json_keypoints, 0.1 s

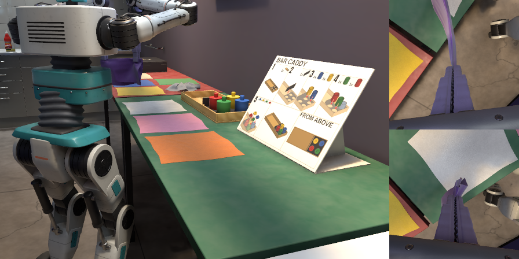R 406 -53 212, 0 0 -100, -100 4 0, 2. L 412 134 211, -1 0 -100, -100 4 1, 2. Base. Camera -976 -944 361, 88 38 -29, 40 -92 1
{"right": {"points": [405.8, -53.8, 332.3, 417.0, -53.8, 212.3, 395.0, -52.9, 212.3]}, "left": {"points": [412.7, 133.9, 330.6, 400.8, 134.0, 210.7, 422.5, 133.1, 210.5]}, "base": [0.0, 0.0, 0.000]}

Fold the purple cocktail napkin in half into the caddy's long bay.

{"right": {"points": [405.5, -53.8, 332.4, 416.6, -53.8, 212.4, 394.9, -52.9, 212.4]}, "left": {"points": [412.5, 133.9, 330.7, 400.9, 134.0, 210.8, 421.9, 133.1, 210.7]}, "base": [7.7, 0.0, 0.000]}
